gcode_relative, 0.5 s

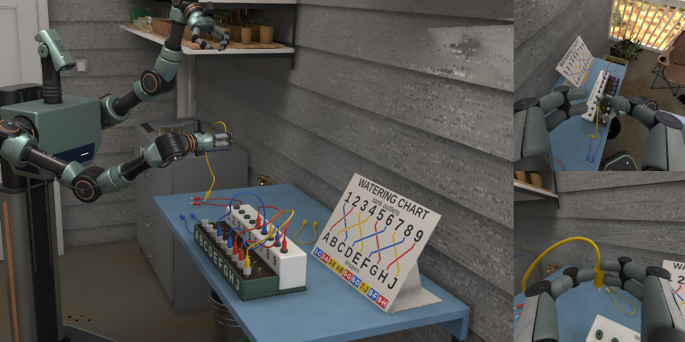R 704 105 370, 30 96 -1, 95 -29 9, 6, tips 0 -13 129, 12 8 130, -12 11 130. L 650 123 647, 71 -30 -63, -39 -92 0, 28, tips 0 23 129, 12 -22 130, -12 -22 130. Base. Camera 1704 -1625 842, -44 85 -28, 89 46 2

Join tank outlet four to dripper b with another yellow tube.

T1 G91 G1 X-15.0 Y27.7 Z76.4 A-9.4 B4.6 C2.7 S0.0
T2 G91 G1 X37.0 Y56.8 Z-62.7 A-9.5 B-11.3 C-15.1 S28.0
